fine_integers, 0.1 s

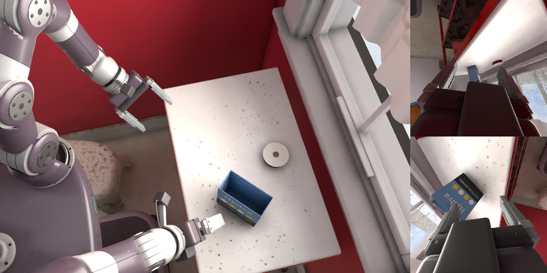R 384 -32 904, 52 23 -83, -84 -4 -54, 94. L 326 295 882, 53 -42 -73, 83 43 36, 94. Camera 369 -164 1784, 8 37 -92, 98 -22 0
38384,-3239,90406,-19144,17228,-3245,9400,32576,29457,88226,13730,19585,-560,9400

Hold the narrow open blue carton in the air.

39203,-347,90038,-18661,14625,-4622,9400,32338,30068,88349,13732,19589,-543,9400
